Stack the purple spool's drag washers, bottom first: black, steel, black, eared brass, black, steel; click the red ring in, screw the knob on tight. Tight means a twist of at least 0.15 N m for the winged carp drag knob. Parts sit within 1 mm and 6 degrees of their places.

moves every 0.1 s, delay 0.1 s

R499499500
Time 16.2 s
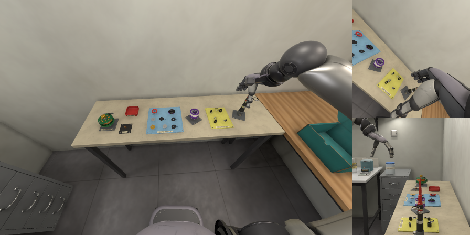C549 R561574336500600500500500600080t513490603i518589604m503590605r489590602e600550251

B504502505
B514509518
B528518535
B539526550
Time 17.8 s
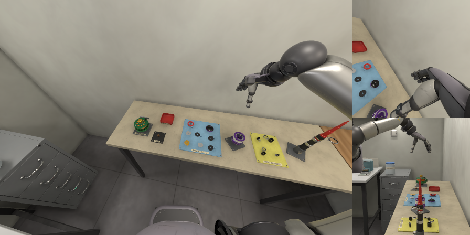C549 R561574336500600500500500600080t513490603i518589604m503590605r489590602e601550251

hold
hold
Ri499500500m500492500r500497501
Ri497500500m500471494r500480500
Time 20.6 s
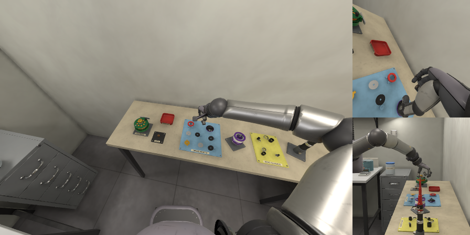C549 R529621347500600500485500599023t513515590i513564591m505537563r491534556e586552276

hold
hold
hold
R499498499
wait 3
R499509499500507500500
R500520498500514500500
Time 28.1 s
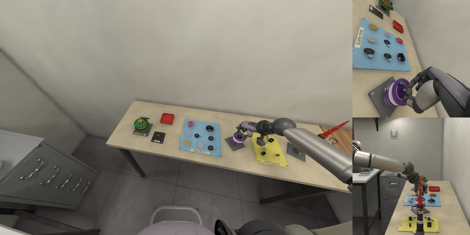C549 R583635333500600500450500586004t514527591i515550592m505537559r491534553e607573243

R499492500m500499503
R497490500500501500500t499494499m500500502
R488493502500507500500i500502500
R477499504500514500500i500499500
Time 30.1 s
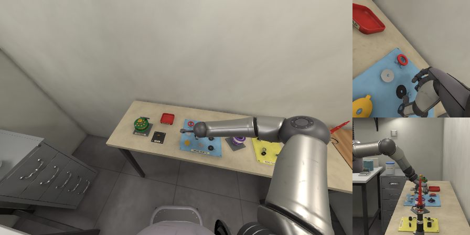C549 R529651343500600500532500595023t513514591i513564591m505537563r491534555e577566289

hold
hold
hold
R500506499
R500512498
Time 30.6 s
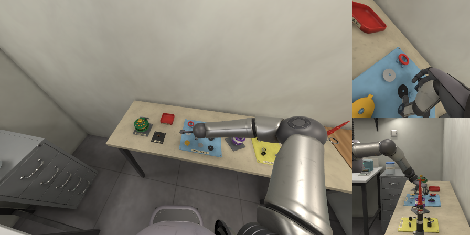C549 R528652343500600500532500595023t513514591i513564591m505537563r491534555e577566289

R500514498
R499510499t501504500i501496500
R499506500t501505500i501495500
hold
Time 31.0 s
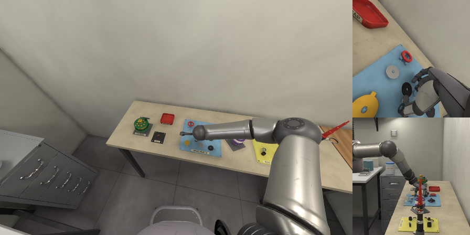C549 R529656342500600500532500595018t514518591i514560591m505537563r491534555e576568290

R499501499i500495500
Rt500502500i500495501
Ri500495500
Rt500500499i500499499m500500499
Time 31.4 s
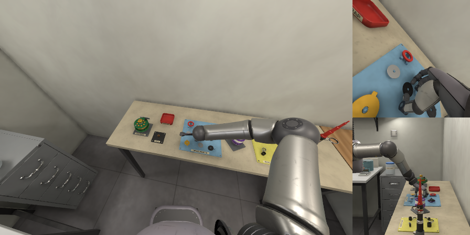C549 R529656343500600500532500595015t514519591i514557592m505537563r491534555e576569290

Rt500503498i500497498m500500498r500500499
Rt501506497i501495497m500500497r500500497
Rt501507498i501494498
Ri501495499m500500497
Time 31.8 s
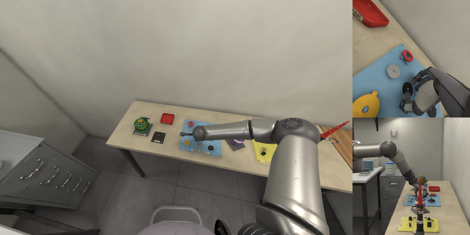C549 R529656342500600500532500595008t514523589i515552589m505537560r491534553e576569290

Rt500502502i500498502m500500502r500500503
Rt500501502i500498503
R499497500t500502502i500497502
R499494500t500503500i500496500
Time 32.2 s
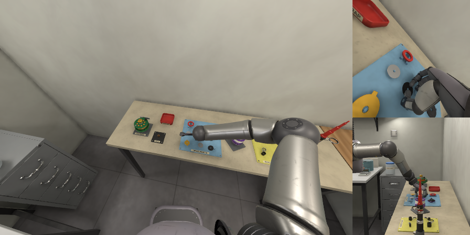C549 R529656342500600500532500595003t514527591i515548592m505536562r491534556e576569290

Rt500504500i500495500
Rt500504500i501495500
Rt500504500i501496500
R498499499t500499500i500503500
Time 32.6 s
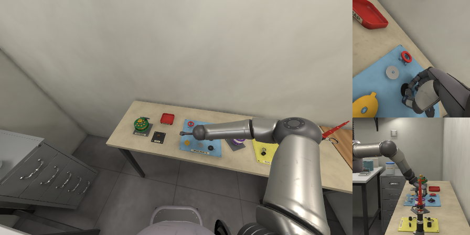C549 R529655342500600500532500595000t514530591i516544592m505537562r491534556e576568290

R490493500500498500500t500489501i498515500
R478485500500494500500t499484501i497520500
R463476500500492500500
R450471500500491500500
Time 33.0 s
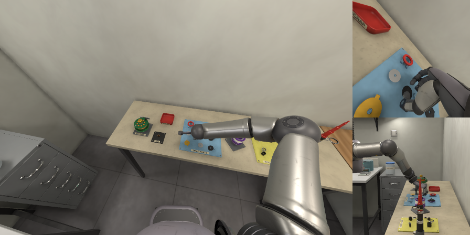C549 R523651343500600500527500596018t514518592i514561592m505537562r491534556e573566291

R447474500500491500500t500497499
R451482500500492500500t500499499
R465493500500494500500
R481503499e489506506
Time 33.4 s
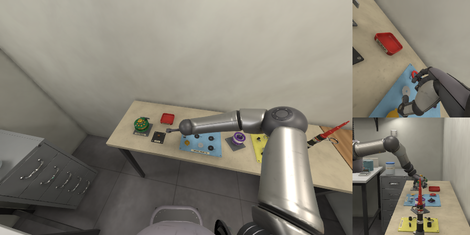C549 R507645342500600500518500598022t514515591i513564592m505537562r491534556e564562295

R493506499
hold
hold
hold
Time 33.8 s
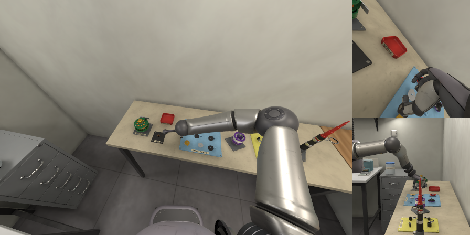C549 R506646342500600500517500599022t514515591i513564592m505537562r491534556e563564295

R511500498499494497500
R524500497498487494500
R541499495497482491500
R551499494497480490500
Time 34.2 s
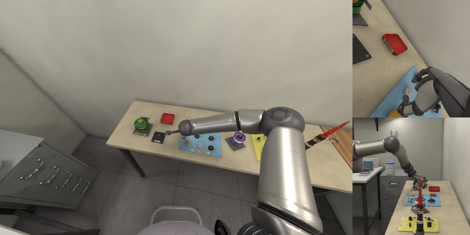C549 R512646342505600498506501600022t514515591i513564592m505537562r491534556e568562293

R557500492497480490500
R559501491497480490500
R560501491498480490500e540495467
R558502491499480490500
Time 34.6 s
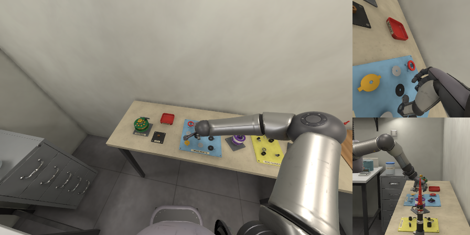C549 R532647340517598498483505598022t514515591i513564592m505537562r491534556e581559284

R552504492500482490500
R542506494500484491500
R526509496500490494500
R513510498
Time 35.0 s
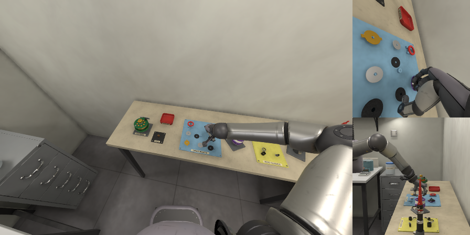C549 R548649338527596503465507594022t514515591i513564592m505537562r491534556e589559276

R504508499500498499500
hold
hold
hold
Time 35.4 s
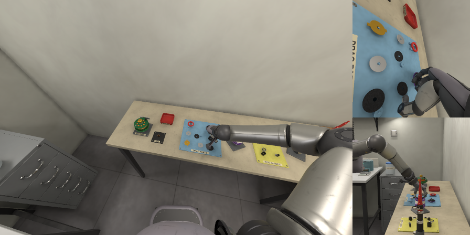C549 R549651338527596503464507593022t514515591i513564592m505537562r491534556e590560276

R499496500
R498494500
R498497500
R499503500
R499505500
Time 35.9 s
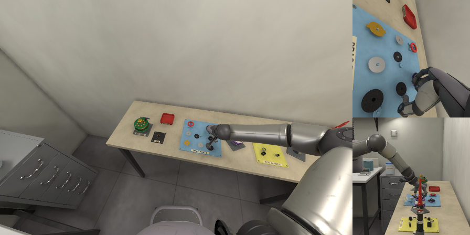C549 R549650338527596503464507593022t514515591i513564592m505537562r491534556e590560276

hold
R499501499
hold
hold
hold
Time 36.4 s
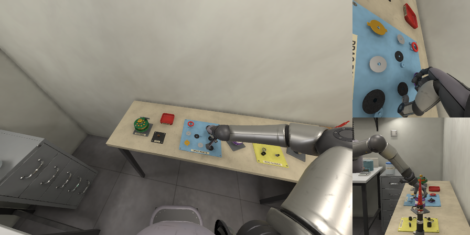C549 R549651338527596503464507593022t514515591i513564592m505537562r491534556e590560276

R499504499
R499509499
R499511500
R499509500t500504500i500495500
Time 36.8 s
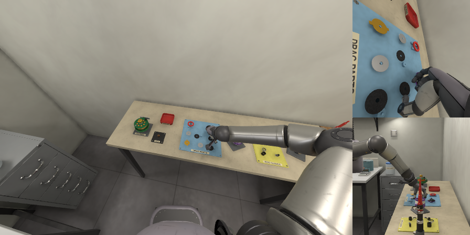C549 R549653338527596503464508593022t514515591i513564592m505537562r491534556e589562277

R499506500t501505500i501495500
Ri501495500
Ri501495500
Rt500502500i501495500
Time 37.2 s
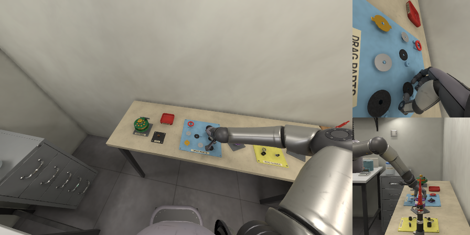C549 R549655338527596503464507593015t514519591i514558592m505537562r491534556e589563277

Rt499498499i500499499
Rt499501499i500497498r500500499
Rt500504498i501495497m500500497r500500497
Rt501506499
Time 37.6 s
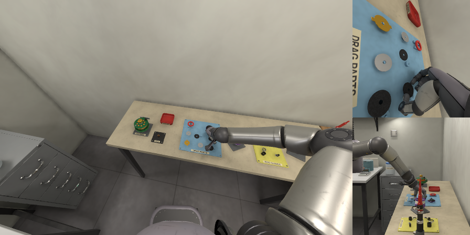C549 R549655338527596503464507593016t514518591i514557591m505537562r491534555e589563277

hold
Rt500507498i501492498m500500497r500500498
R499498500r500500498
R499494500m500500497r500500498
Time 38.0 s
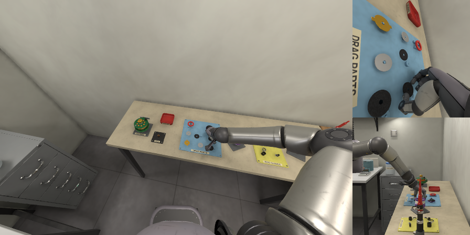C549 R549655338527596503464507593015t514519591i515557592m505537557r491534551e589563277

R502487499499497501500
R508478498499492505500t500507497m500500497r500500498
R516470496499488507500
R525465494498486509500
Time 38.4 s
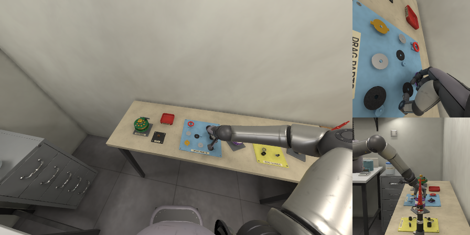C549 R551650338523597503457507590015t514519591i515557593m505537555r491534550e592559273

R530464493498486509500m500501498r500501498e506464469
R533467495499488508500e507473470
R533472496500490506500
R533477496499490506500
